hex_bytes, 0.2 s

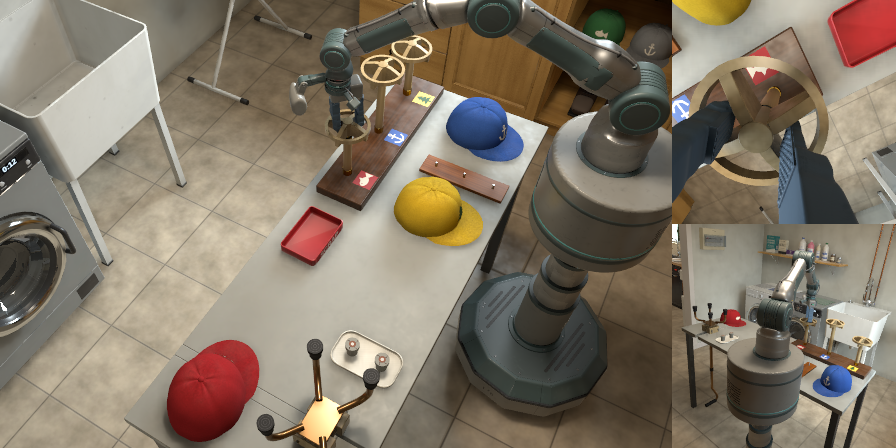R 4 1196 1243, 2 100 0, -96 2 -26, 45. Base. Camera 1422, 0 80 61, 100 0 0

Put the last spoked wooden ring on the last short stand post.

7FF8038458008008009AC800800800
